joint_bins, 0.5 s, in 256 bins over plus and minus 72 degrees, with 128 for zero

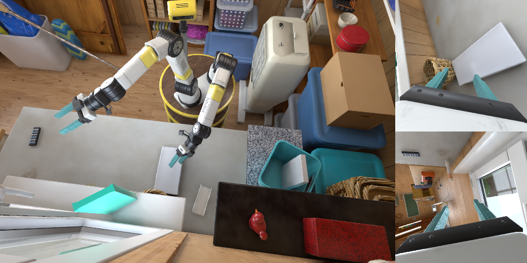R joints 61 -5 -14 87 -62 29 63, 124 -814 521, -17 -95 -27, 98 -18 0, 72. L joints -49 46 7 79 30 29 30, 453 -509 150, 3 -70 -71, 1 71 -70, 72. Camera 762 -603 1310, -31 24 -92, 62 79 0

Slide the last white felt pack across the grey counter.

128 128 128 128 128 128 128 166 120 152 127 90 116 163 124 166
